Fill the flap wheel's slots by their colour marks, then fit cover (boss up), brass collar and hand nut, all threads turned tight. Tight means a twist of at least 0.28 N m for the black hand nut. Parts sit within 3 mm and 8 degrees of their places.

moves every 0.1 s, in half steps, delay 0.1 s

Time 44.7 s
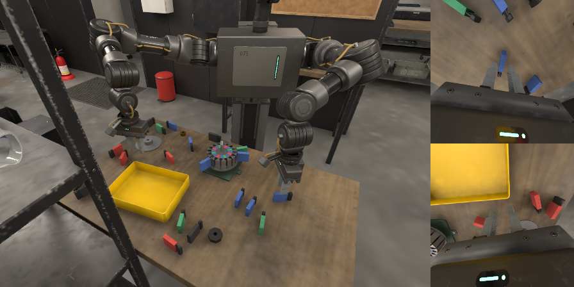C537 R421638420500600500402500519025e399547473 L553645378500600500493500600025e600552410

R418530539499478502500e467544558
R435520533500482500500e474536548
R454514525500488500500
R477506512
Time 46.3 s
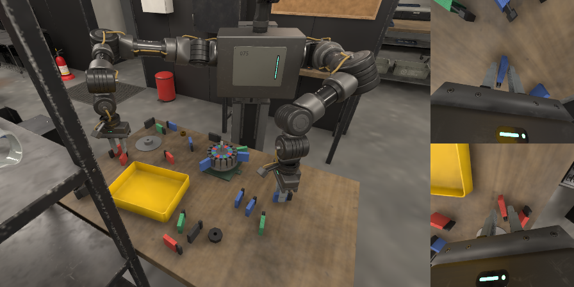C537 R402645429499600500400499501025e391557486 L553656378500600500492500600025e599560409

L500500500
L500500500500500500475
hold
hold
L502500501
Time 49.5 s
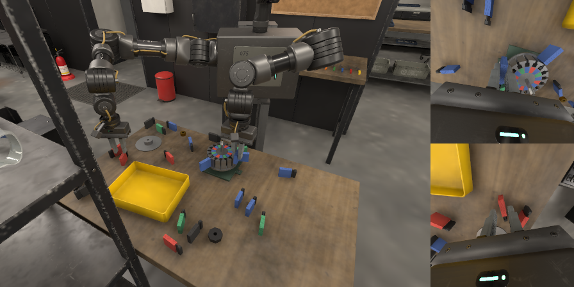C537 R402645429499600500400499501025e391557486 L518634406500600500407500537011e575546419

L503500500500382500500e503498500
L502500501500386500500e499496502
L500498500500412500500
L500500500500442500500
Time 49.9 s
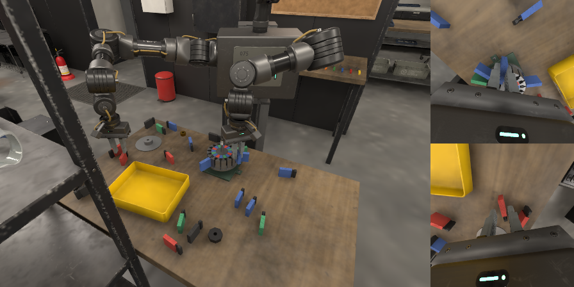C537 R402645429499600500400499501025e391557486 L518634406500600500408500461011e575545419

L500500500500472500500
L503500500500490500500
hold
hold
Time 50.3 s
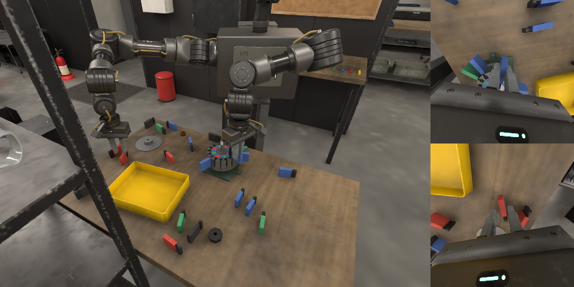C537 R402645429499600500400499501025e391557486 L518634406500600500422500438011e575546419

L499500502500500500500
R502508501 L499504502
R500522503 L499510502
R499536504500498500500e497524497 L500516500
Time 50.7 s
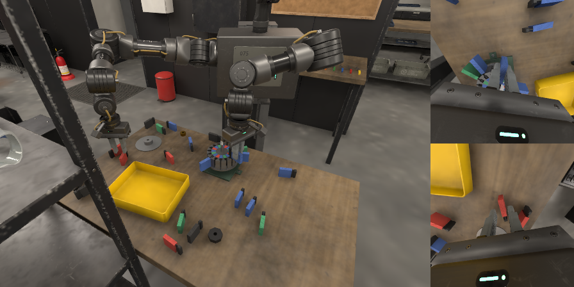C537 R402646429499600500400499501025e391557486 L518634406500600500422500437011e575546419

R500544503e496530499 L500522500
R502542501 L501528498
R500532500 L501534498
R500518500498500499475 L500536500
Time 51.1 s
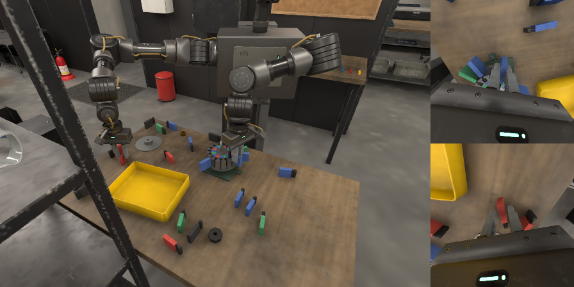C537 R402654430499600500400499500025e391562485 L518638406500600500422500438011e575549418

R500508500 L502534501
L502526501e500512497
L502518501e498506499
L500510500500500500510
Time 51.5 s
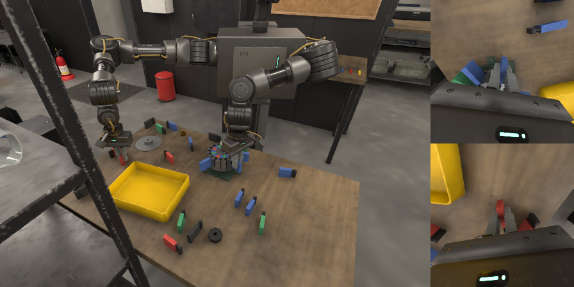C537 R402656430500600500400500500011e391563485 L518645406500600500422500438011e574554417

L500504500500500500508
hold
L500500500
R500490500
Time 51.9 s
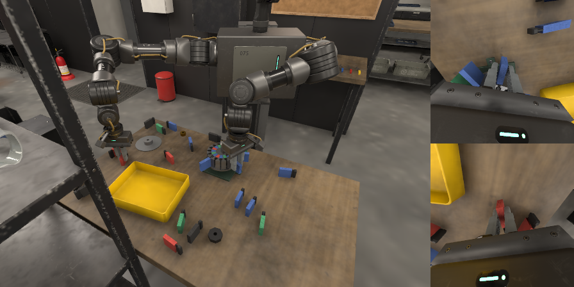C537 R402656430500600500400500500011e391562485 L518646406500600500422500437019e574554417

R502470501 L500498500
R506440499500502500500 L500488500
R512414497500504500500 L502472501
R529404493500508500500 L507450501500494500500
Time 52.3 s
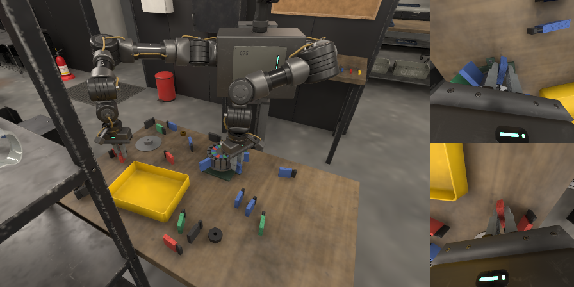C537 R402651430500600499400500501011e390561486 L517646406500600500422500437019e574554417

R555408485502512501500 L518428497500486500500
R582428478503514500500e523452459 L533416491500478500506e539434506
R601454470503516500500e534446445 L550414486500472500500e551424507
R609476469500516500500e540448437 L568440488500466500500e567444500
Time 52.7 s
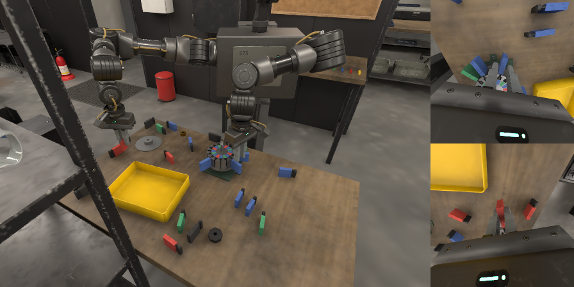C537 R412633427500600500400500508011e393553483 L520633405500600500427500431019e578545418

R613490470500516500500e545458431 L582482494500464500500e579466491
R615496469501516498500e549470426 L587528500500464500500e579498481
R616500467501516498500e551478423 L580560505502464501500e571528475
R614502466498516499500e557482423 L577574510502464501500
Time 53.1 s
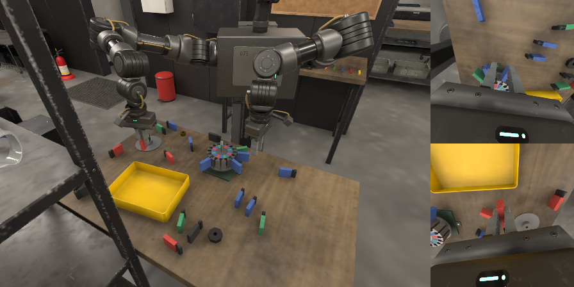C537 R434630421499600500402499520011e402544469 L536627404500600499446499416025e593537416

R613502468498516499500e563482425 L580570513500466500500
R615500469498516499500 L584556514500466500500
R613498470500516500500 L587540513501468498500
R615498469501516498500 L580526513501472498500
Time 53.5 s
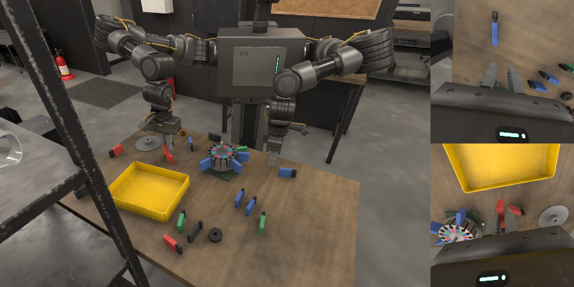C537 R457630414499600500405499530011e415540453 L551641406500600500468499405025e607546412

R615502469501516498500 L561516510500480500500
R612504469498516499500e588496438 L535508505500488500500
R606508470498516499500e589498443 L514502501
R588512476498514499500 L504500501
